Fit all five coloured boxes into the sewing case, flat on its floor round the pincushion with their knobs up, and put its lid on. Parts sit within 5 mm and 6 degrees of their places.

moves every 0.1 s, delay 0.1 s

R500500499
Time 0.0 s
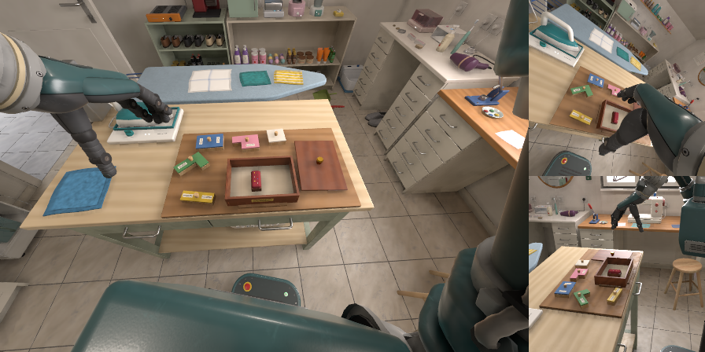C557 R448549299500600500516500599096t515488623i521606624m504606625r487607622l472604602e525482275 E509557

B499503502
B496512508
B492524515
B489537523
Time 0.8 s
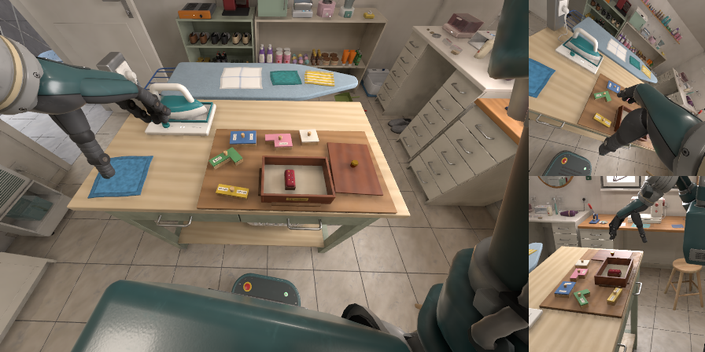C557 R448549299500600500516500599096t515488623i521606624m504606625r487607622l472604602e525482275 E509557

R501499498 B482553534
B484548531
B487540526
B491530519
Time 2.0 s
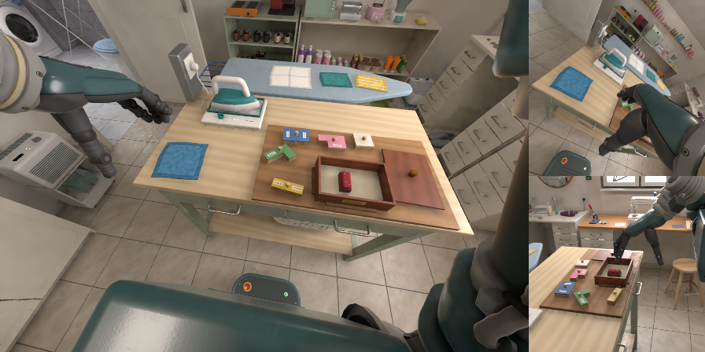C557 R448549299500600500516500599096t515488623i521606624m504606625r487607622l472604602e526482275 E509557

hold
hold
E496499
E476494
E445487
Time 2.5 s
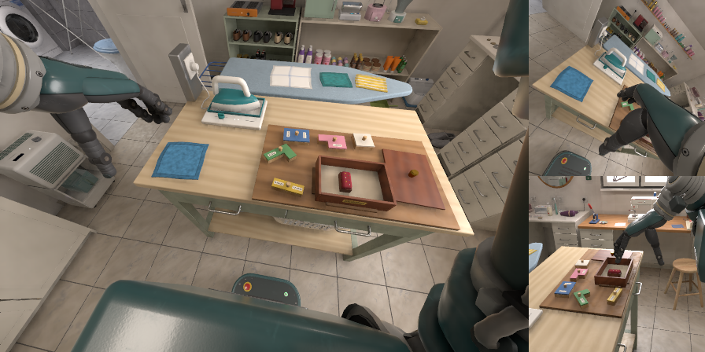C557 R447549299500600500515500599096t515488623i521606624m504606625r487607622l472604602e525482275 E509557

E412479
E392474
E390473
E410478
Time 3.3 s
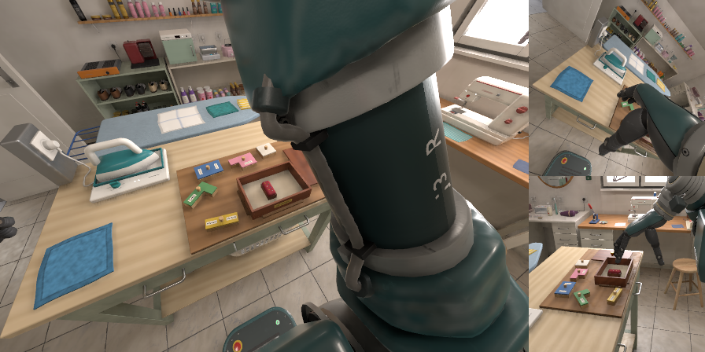C548 R419552254500600500457500590096t515488623i521606624m504606625r487607622l472604602e496485279 E475548

hold
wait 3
Rr500498500
Ri501500500m501500500r500475500l501490505
Ri502500500m502500500r501445484l504460505
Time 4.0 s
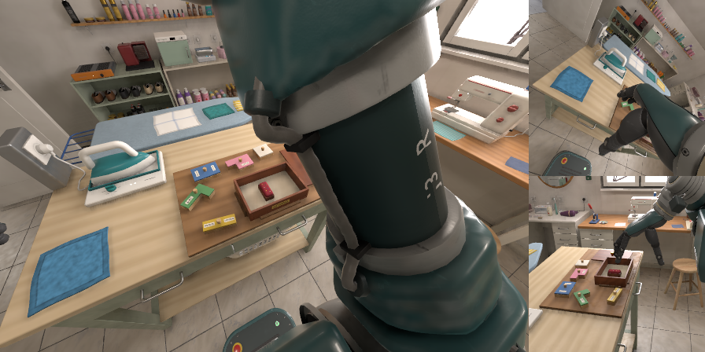C548 R419552254500600500456500590096t515488623i521606624m504606625r487599622l472602604e496485279 E474548

Ri502500500r502442458l507438483
Rr502464447l506449456
Rr501489464l503477457
Rr501499486l500499478
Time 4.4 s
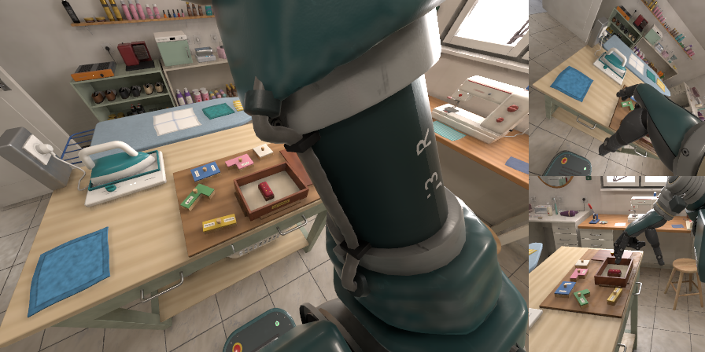C548 R419552254500600500456500590096t515488623i523606624m506606625r490540570l479537569e496485279 E474548

Rr501500496l500501494
Rl501500498
R501501498r500500499l501500498
R500502497498499500500
R500504495495498500500l500500498
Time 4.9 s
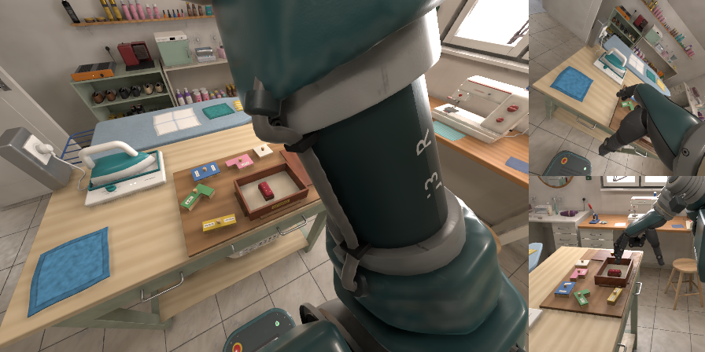C548 R419552253500600500456500590096t515488623i523606624m506606625r490540566l479539562e496485279 E474548

R500505493493497500500
R500507491491496499500
R500509488488495499500l500501499
R499509485486494500500e500511519
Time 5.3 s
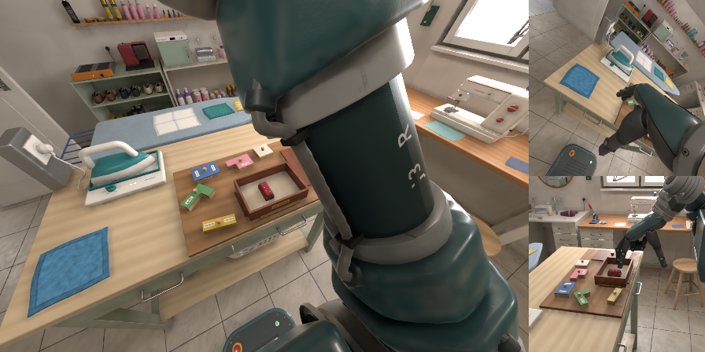C548 R418554250501599489452510587096t515488623i523606624m506606625r490540566l479538560e495489285 E474548

R500509483484493501500e501512521
R500508481481493501500e500516524
R500507479479493501500e500520527
R500505478477492502500e500524529
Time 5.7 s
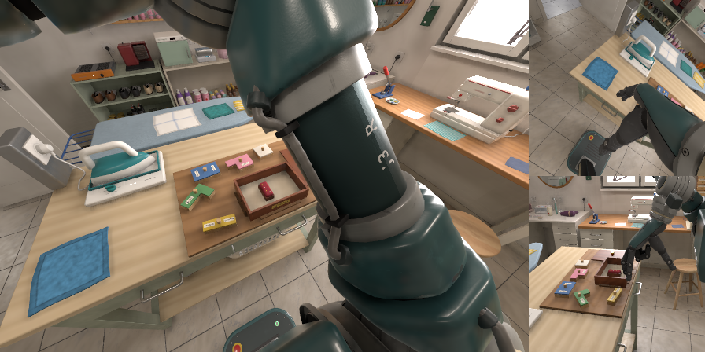C548 R418558242503594465444531577096t515488623i523606624m506606625r490540566l479539560e495495294 E474548

R501502476475492503500e501527531
R502499476473493503500e501531532
R502494476471493504500e502535532
R501490478469494505500e503539532
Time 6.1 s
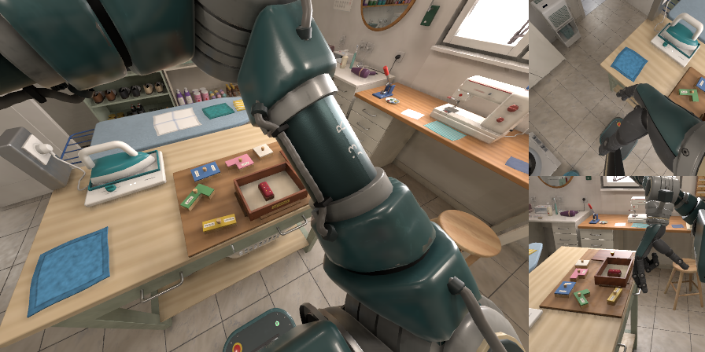C548 R418558231505575434435552555096t515488623i523606624m506606625r490540566l479539560e495507306 E474548

R501485481468496506500e505543532
R500480486467498507500e507547531
R500477491466499508500e509551529
R499474498465501509500e510555526
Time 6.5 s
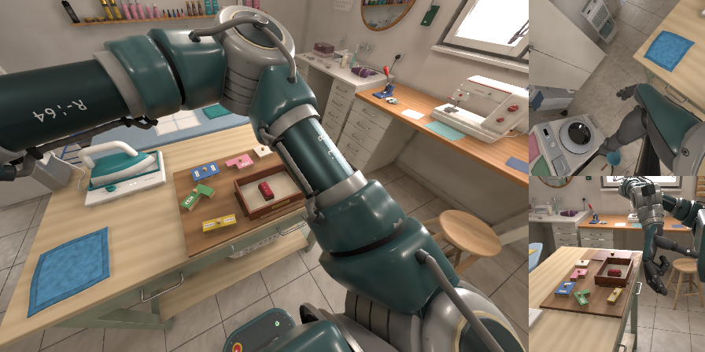C548 R418549224504538408427564523096t515488623i523606624m506606625r490540566l479539560e498526318 E474548

R499472506464503509500e513558523
R498471514463506509500e515562519
R497470524462509508500e517564515
R497468535459512506500e522564511
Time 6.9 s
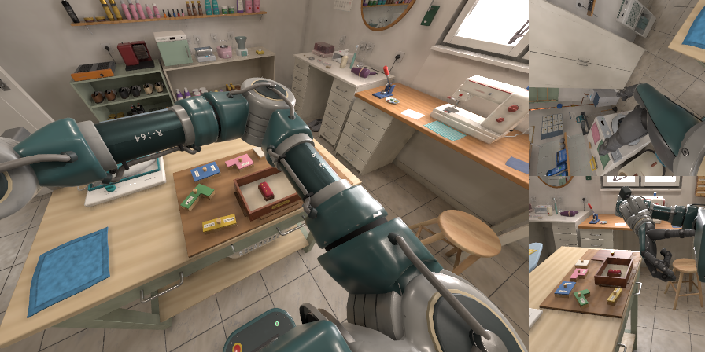C548 R417535227497487401419558495096t515488623i523606624m506606625r490540566l479539560e504550326 E474548

R499464547454514502500e527560508
R502462552453514497500e527547505
R504465548458511492500e523526504
R504469537465507488500
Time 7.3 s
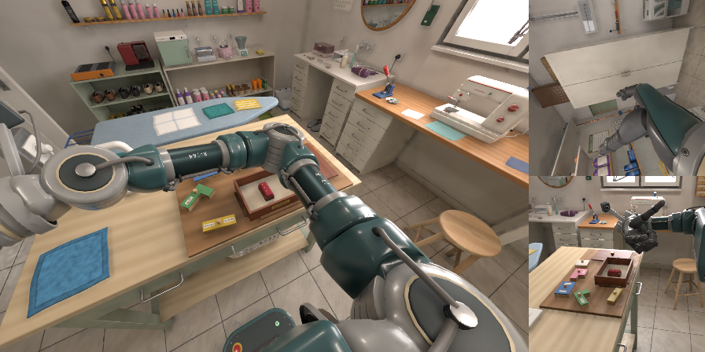C548 R417518248479431430416549477096t515488623i523606624m506606625r490540566l479539560e514567329 E474548

R503474528470504486500
R503478521474502485500
R502484518475501484500e512488505
R501489519476501482500e510491503
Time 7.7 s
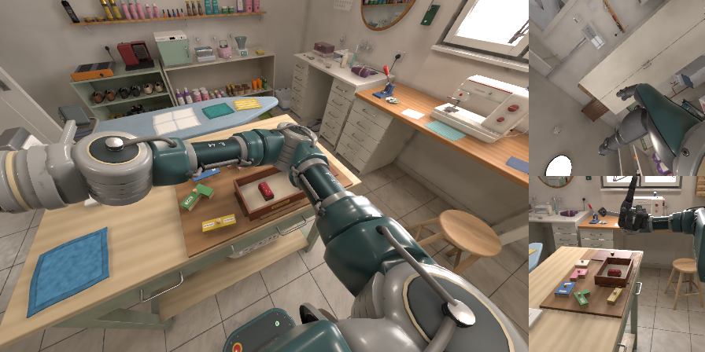C548 R417508260463416461423552462096t515488623i523606624m506606625r490540566l479539560e518564330 E474548

R498497522475502480500e511492503
R496505527473503478500e513492503
R495515534470505476500e514497502
R495526542466507473500e517502502
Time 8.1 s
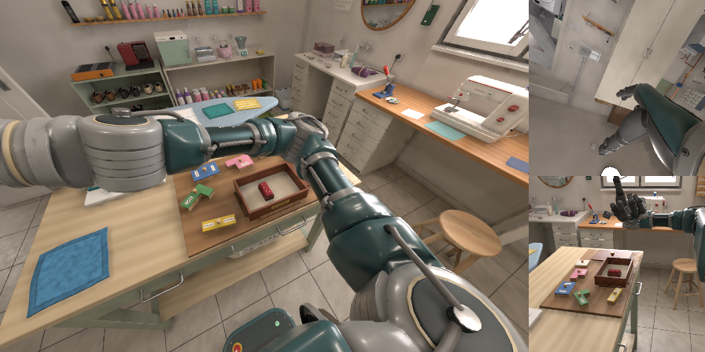C548 R416507274435424498439554442096t515488623i523606624m506606625r490540566l479539560e524560332 E474548

R497539551461510471500e519508501
R501552558457513469500e520516500
R508564560453515468500e523521499
R516574557450517468500e525524497
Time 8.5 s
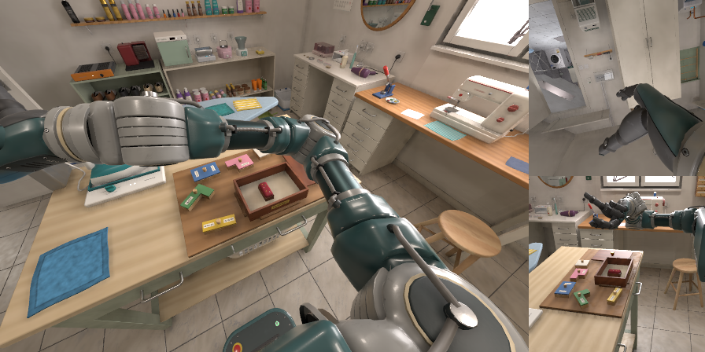C548 R415527298415469542448538423096t515488623i523606624m506606625r490540566l479539560e533565332 E474548

R525579550449519468500e525525495
R533580539451520469500e526526494
R539575528455519471500e523524492
R542567518458519473500e523522492
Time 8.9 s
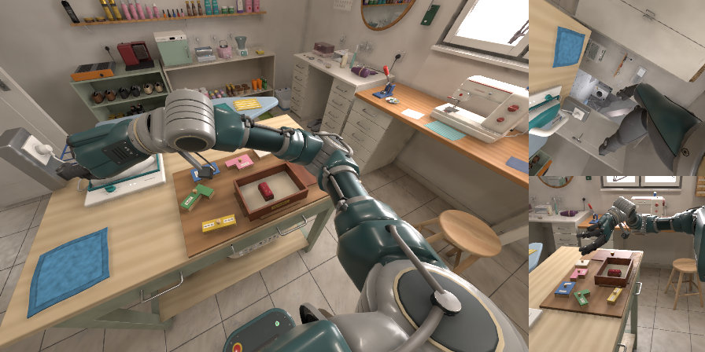C549 R427563319432544559437506423096t515488623i523606624m506606625r490540566l479539560e544576330 E474548

R542558509462518475500e522518492
R541550502467516476500e519516492
R539541498471514478500e516515492
R536534496474512481500e515513492
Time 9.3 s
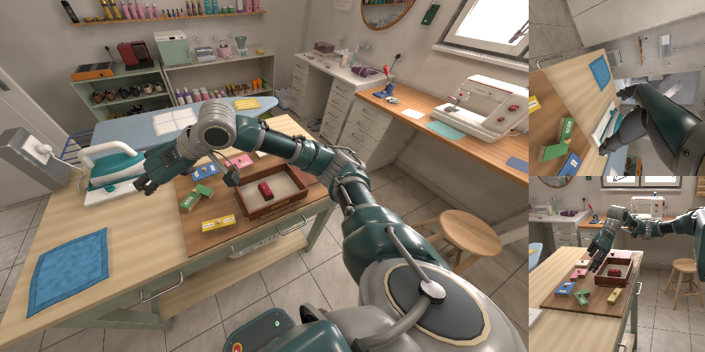C549 R446588322468588535420494441096t515488623i523606624m506606625r490540566l479539560e552584326 E474548

R531527494478510484500e514510493
R527520493482508486500e512507494
R522515493486507488500e509506495
R517511495490505491500e507504496
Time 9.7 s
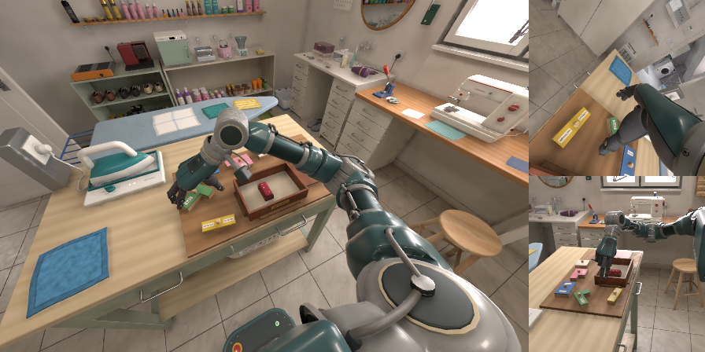C549 R460599319492599508411497454096t515488623i523606624m506606625r490540566l479539560e557587323 E474548

R511507496493503494500e504503497
R505503497496502496500
hold
hold
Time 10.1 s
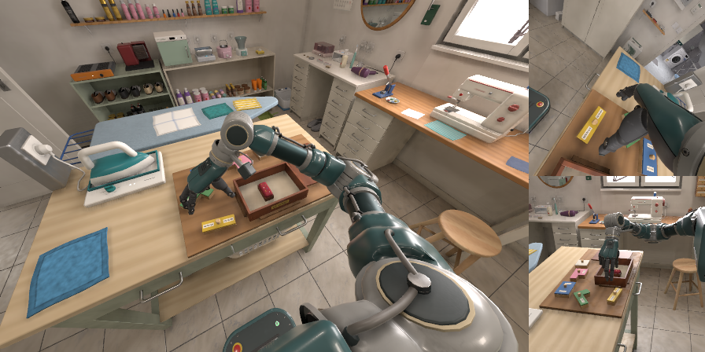C549 R464602317500600499409500459096t515488623i523606624m506606625r490540566l479539560e558588323 E474548

hold
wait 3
R499499497
hold
hold
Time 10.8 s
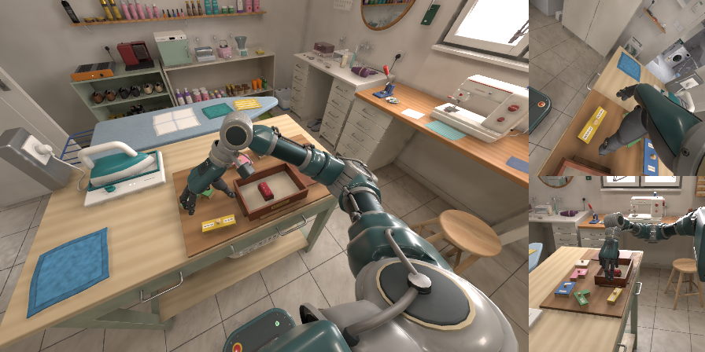C548 R464602317500600500409500459096t515488623i523606624m506606625r490540566l479539560e558588323 E474548

hold
R500516499t500504501i500493501m500496500
R500532499t500509501i500487501m500491500
R501536498t500511501i500486501m500488500
R500528498501500501500t500513500i501489500m500488500
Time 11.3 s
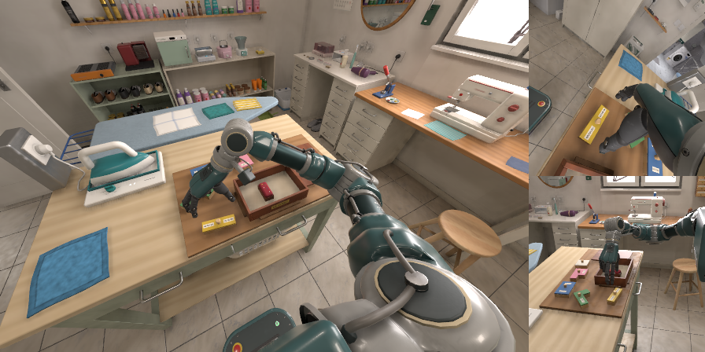C548 R464608317500600500409500458092t515492624i523598625m506602625r490540566l479539560e559591321 E474548

R500516499t500512500i501489500m500488500
R500506499t500512500i500489500m500488500
Rt500513500i500489500m500488500
Rt500512500i500489500m500488500
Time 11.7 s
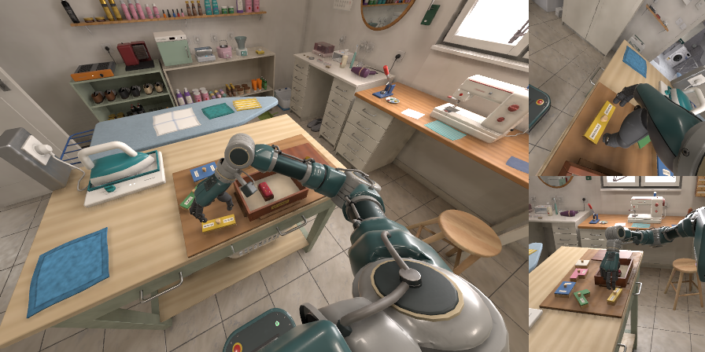C548 R464616317499600500409500458057t515510624i524581626m506584625r490540566l479539560e561594318 E474548

Rt500510500i500495500m500489500
Rt500502500i500496500m500495500
Rt500502500m500497500
Ri500498500
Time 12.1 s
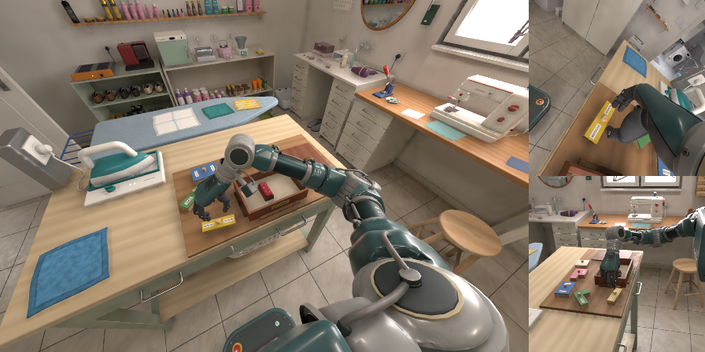C548 R464616317499600500409500458038t515519624i524572626m506573625r490540566l479539560e561594318 E474548

R499501498
R497509497500499499500t500503500i500498500m500498500
R496518495t500502500i500500499m501500500
R497521496i500501500
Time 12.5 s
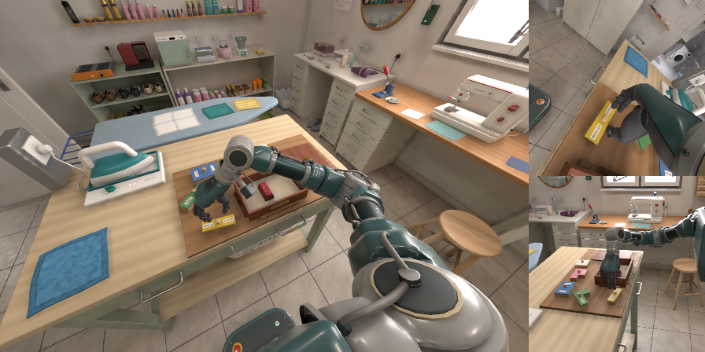C548 R464620317500600500409500458033t515522624i524570625m506571625r490540566l479539560e561596318 E474548

R499518497i500501500
R500514498
R500511498
R500506499
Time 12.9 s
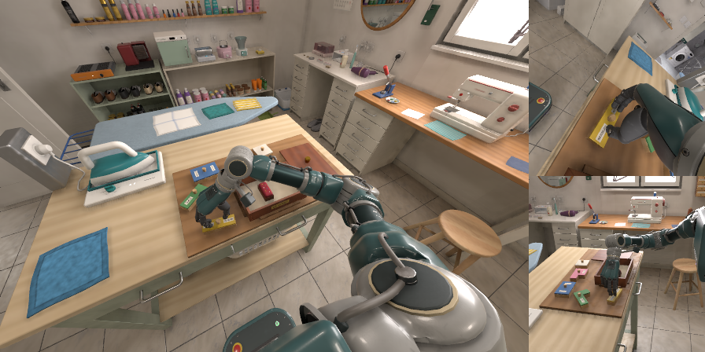C548 R463626316500600500409500458034t515522624i524571625m507572625r490540566l479539560e561598316 E474548

R499502499
hold
hold
R500499499500501500500t500503500i500497500m500497500
Rt500505500i500495500m500495500
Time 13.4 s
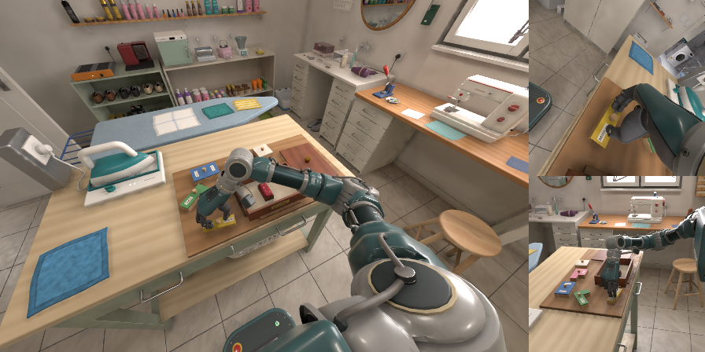C548 R463627316500600500409500458033t515523624i524571625m507571625r490540566l479539560e561598316 E474548

Rt500505500i500495500m500495500
R500500499t500505500i500495500m500495500
Rt500504500i500495500m500495500
Rt500504500i500495500m500495500
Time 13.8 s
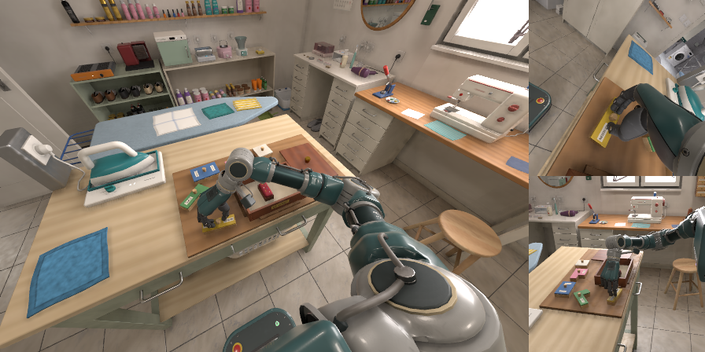C548 R464627317500600500409500458020t515529624i524564625m507564625r490540566l479539560e562598316 E474548

Rt500504500i500495500m500495500
Rt499504500i500495500m500494500
Rt499504500i500494500m500494500
Rt500505500i500494500m500494500
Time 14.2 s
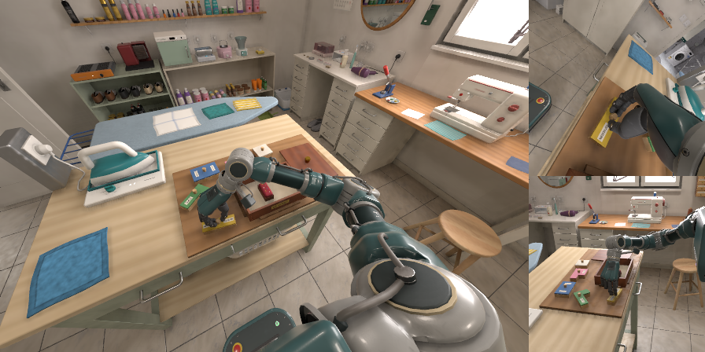C548 R464627317500600500409500458011t515533625i524559626m507558626r490540566l479539560e562598316 E474548

Rt500502499i499498499m499499499
Rt501506498i499497498m499498498r500500499l500500499
Rt501511496i498496498m499496497r500500497l500500497
Rt501512496i499494498m500495498l501500497
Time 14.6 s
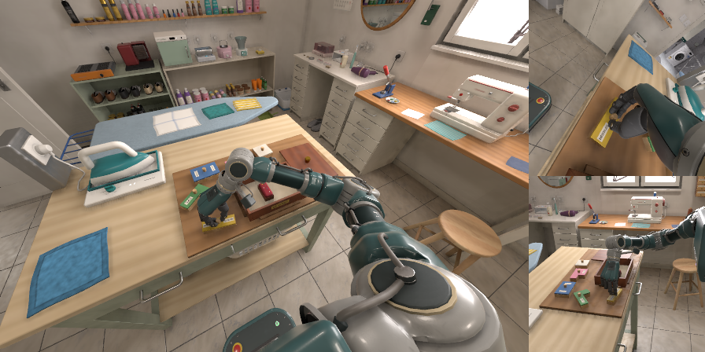C548 R464627317500600500409500458008t515534624i524557625m506556625r490540566l479539559e562598316 E474548

R500498498r500500497
R500488498r500500497l501501498
R499476499r500500497l500500498
R499463500t501510497r500500497l500500498
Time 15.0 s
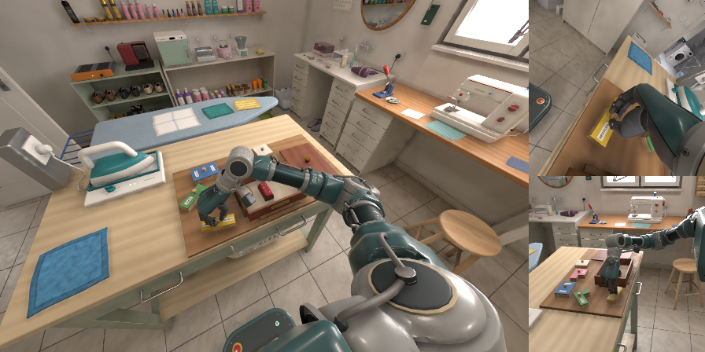C548 R464622316500600500409500459006t515535624i524557626m506556625r490540561l479540555e561597317 E474548

R501457502r500500497l500500498
R510464516500498500500
R521478533500496500500r500501497l500501498
R528490544499495500500
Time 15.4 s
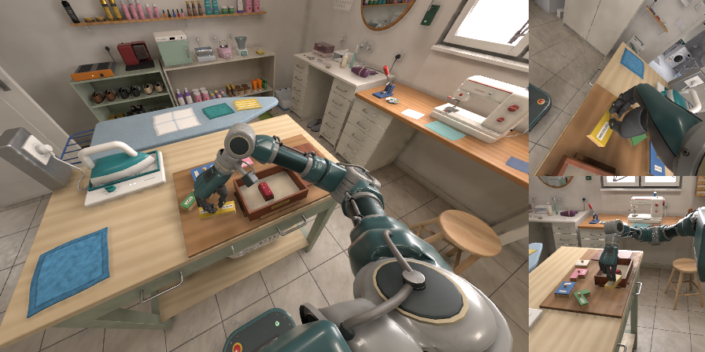C548 R468609324500600500410500456006t515535624i524557626m506556625r490540558l479540553e562590321 E474548

R530497547500495500500
R530499548500495500500i498493498r499501499l500501499
R530500548500494500500
R529501546500495500500
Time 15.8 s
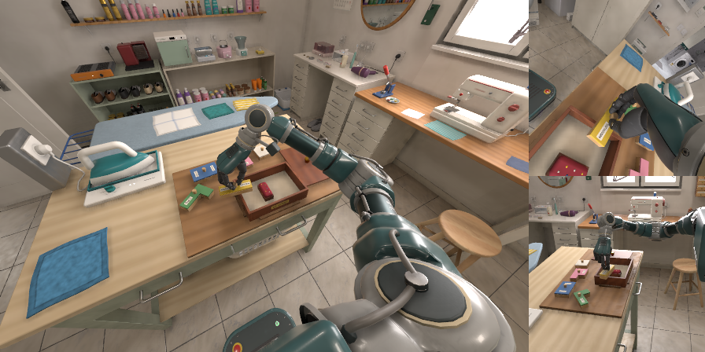C549 R481608344499600499414499449006t515535624i524557626m506556625r490542557l478542551e566586321 E474548

R526503541501496499500r500502499
R518507528501497499500
R509511514501497499500
R502508503
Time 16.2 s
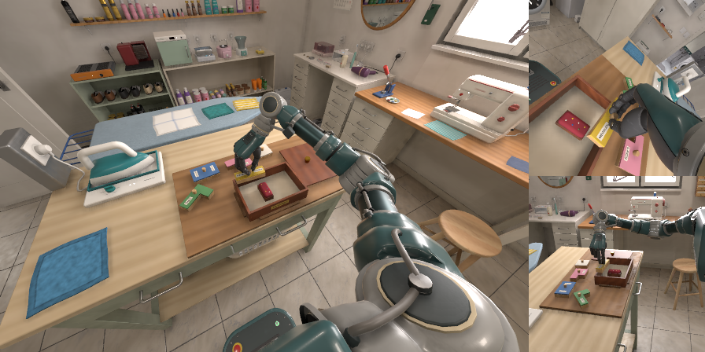C549 R489611357500600499417499445006t515535624i524557626m506556625r490543556l478542551e565584321 E474548

R500503499
hold
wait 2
R499499498500499500500
R500500498499497501500
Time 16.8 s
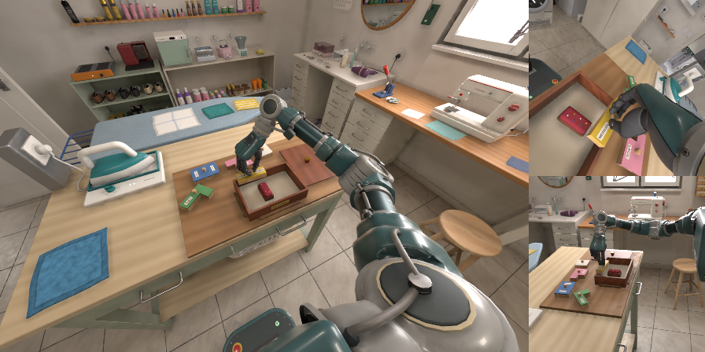C549 R489612357500600500417500444006t515535624i524557626m506556625r490543556l478542551e565585322 E474548

R500501498498496501500
R501502498498496501500
R500502498499496500500
R500503498
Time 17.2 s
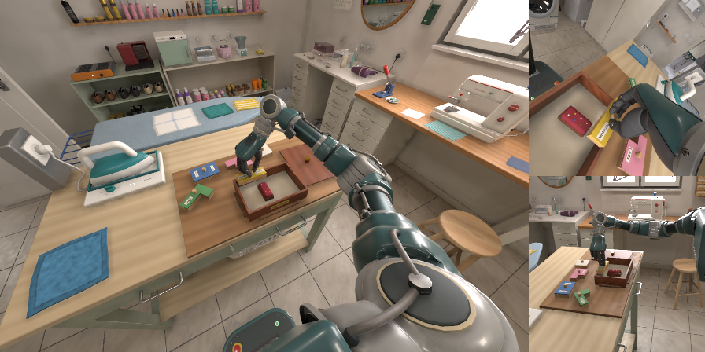C549 R489612357499600497420498440006t515535624i524557626m506556625r490543556l478542551e564585322 E474548

R499504498
R499505499500500500500
R498505499
R497504499
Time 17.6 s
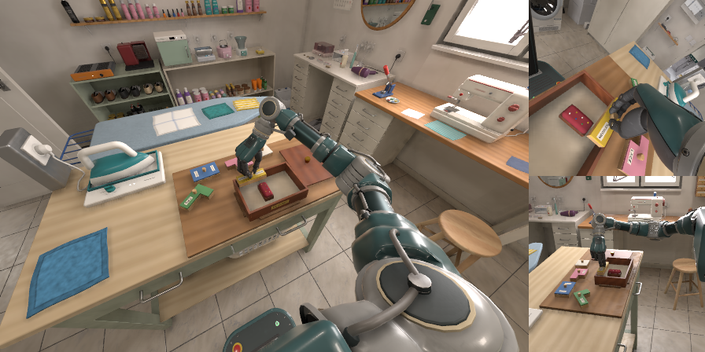C549 R489614357499600497421498439006t515535624i524557626m506556625r490543556l478542551e563586322 E474548

R497504499
R497504500t500510497
R497504500
R498504499
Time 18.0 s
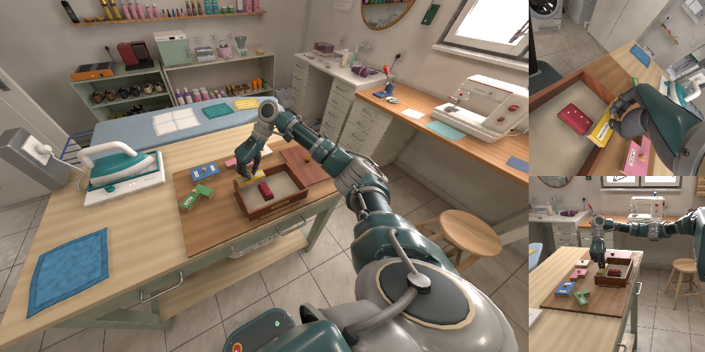C549 R488617357499600497421498439006t515535624i524557626m506556625r490543556l478542551e562587322 E474548

R499504498
R499505498
R499505499
R499505499
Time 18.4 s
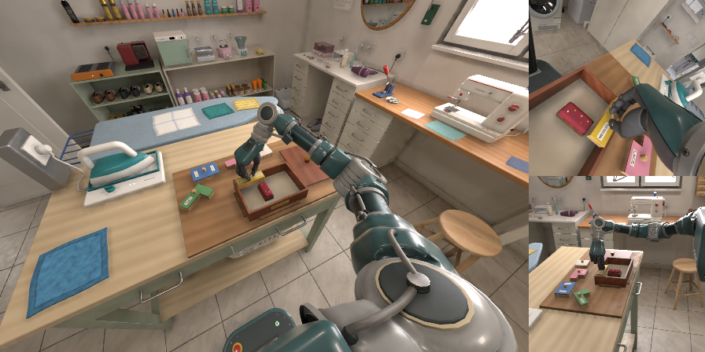C549 R488619357499600497421498439006t515535624i524557626m506556625r490543556l478542551e562587321 E474548

R499504498
R499505498
R499505499
R499505499
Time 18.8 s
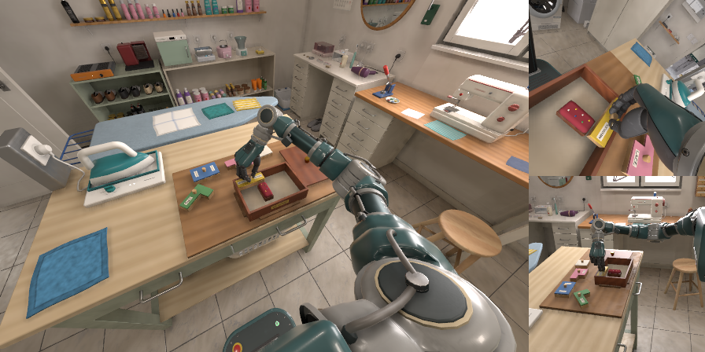C549 R488621357499600497421498439006t515535624i524557626m506556625r490543556l478542551e562588321 E474548

R499505499
R499506499
R499505498
R499505498
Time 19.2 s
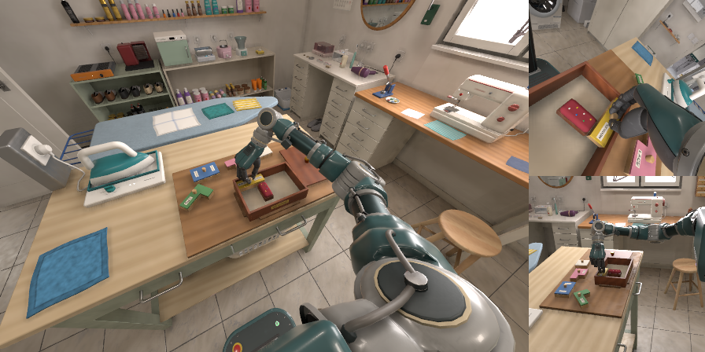C549 R488623357499600497421498439006t515535624i524557626m506556625r490543556l478542551e562589321 E474548

R499505499
R499505499
R499504498
hold
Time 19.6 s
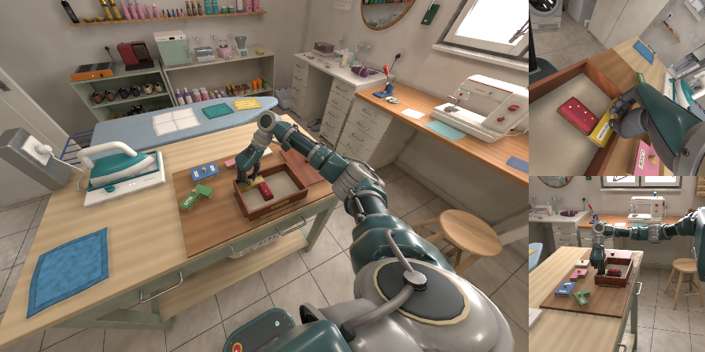C548 R488625357499600497421498439006t515535624i524557626m506556625r490543556l478542551e562590321 E474548

R500499499
hold
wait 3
Rt499510497i498493497
Rt499508498i499494498m500497499
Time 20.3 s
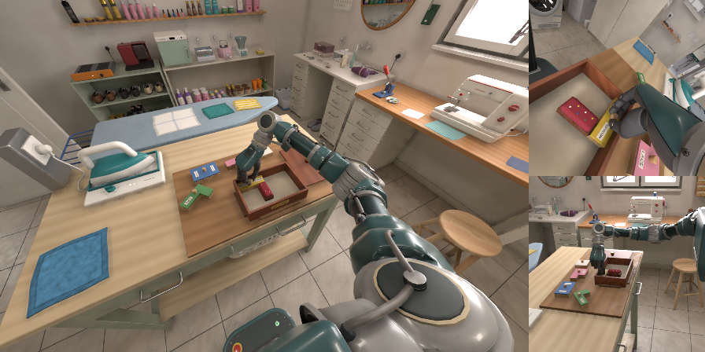C549 R488625357499600497421498439008t515534624i524558626m506557625r490543556l478542551e562590321 E474548

R499500499t500503499i499498499m500499499
R499501499t500499500i500501500m500501500
R500500498i500501500
R500499498t500498500i500501500m500502500
R500496499t500497500i500502500m500502500
R500492499t500495500i500505500m500505500
R499482499t500490500i500511500m500511500r500499502l500500503
R498472499500501500500t500491500i500511500m500512500r500498506l501498505
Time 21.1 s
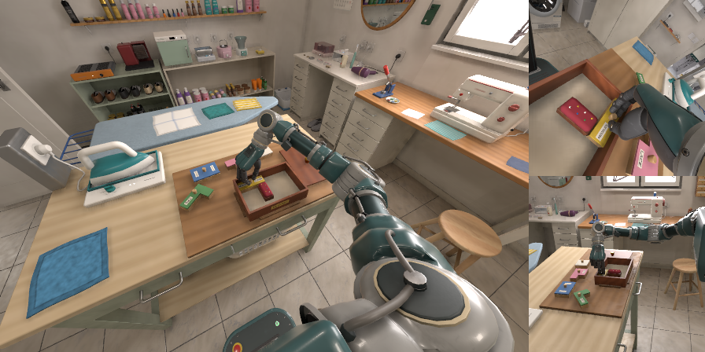C549 R488623357499600497421498439017t515530624i524562626m506561625r490543556l478542551e562589321 E474548

R483469504500507500500m500508500r500499504l500499503
R464473511501516499500r500498506l501498505
R446483516501521499500r500499505
R438493519501523500500
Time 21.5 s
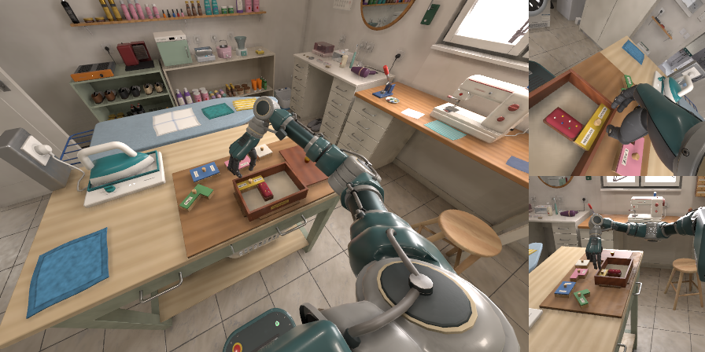C549 R478612361499600498413498451034t515522624i524572626m506571625r490541563l479539557e553585325 E474548

R435500520501523500500r500500502l500500501
R435502521502523499500l500500501
R439507519502522499500
R444514517502521500500
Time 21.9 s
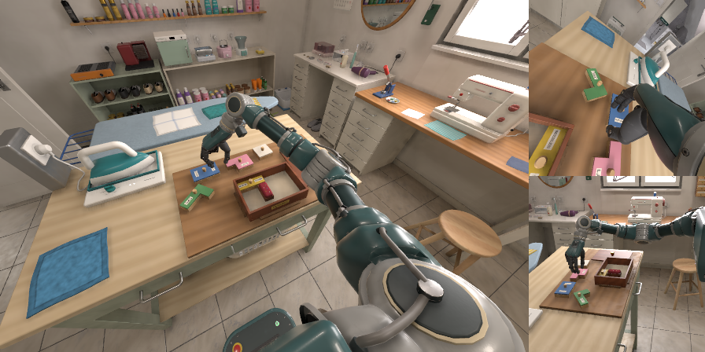C549 R452611369500600498402500482034t515522624i524572626m506571625r490540566l479539559e533583327 E474548

R462520511502516500500
R482522505502509500500
R496517501502504500500
hold
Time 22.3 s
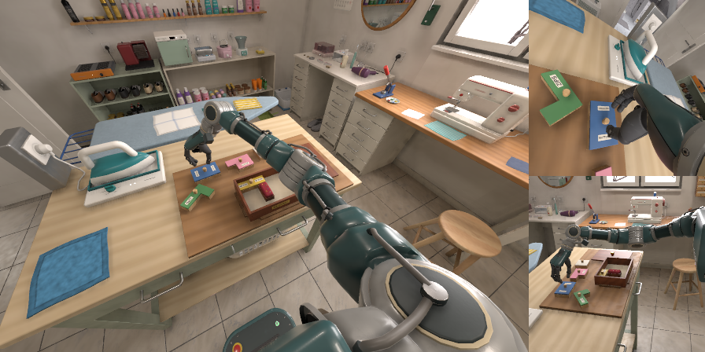C549 R439619374500600499400500501034t515522624i524572626m506571625r490540566l479539560e526585326 E474548

hold
hold
R500500498
hold
hold
